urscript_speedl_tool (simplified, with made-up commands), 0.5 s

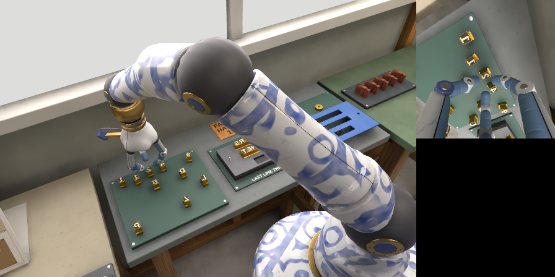R -205 609 546, 1 100 6, 51 -5 86, 25, tips 0 -21 147, 18 10 147, -18 10 146. Base. Camera 665, -4 69 72, 100 6 0

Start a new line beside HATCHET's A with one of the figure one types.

speedl(in_tool([0.087, -0.124, 0.010, -0.01, -0.10, 1.07]), a=5)
rq_move(210)
set_thumb([0.000, 0.000, 0.000])
set_index([0.000, 0.000, 0.000])
set_middle([0.000, 0.000, 0.000])
set_base([0.000, 0.000, 0.000])
